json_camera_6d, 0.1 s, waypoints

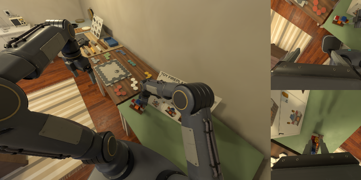R 69 111 777, 0 65 76, -26 74 -63, 26. L -263 -64 529, 0 65 76, 91 32 -28, 110. Base. Camera 763, 0 -65 -76
{"right": {"position": [0.069, 0.111, 0.777], "rotation": [0.966, 0.194, -0.168, -0.257, 0.736, -0.626], "gripper": 0.026}, "left": {"position": [-0.263, -0.064, 0.529], "rotation": [0.424, -0.689, 0.587, 0.906, 0.323, -0.275], "gripper": 0.110}, "base": [0.000, 0.000, 0.000]}

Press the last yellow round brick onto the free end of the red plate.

{"right": {"position": [0.085, 0.096, 0.757], "rotation": [0.969, 0.187, -0.159, -0.246, 0.740, -0.626], "gripper": 0.038}, "left": {"position": [-0.262, -0.065, 0.529], "rotation": [0.424, -0.690, 0.587, 0.906, 0.323, -0.274], "gripper": 0.110}, "base": [0.000, 0.000, 0.001]}
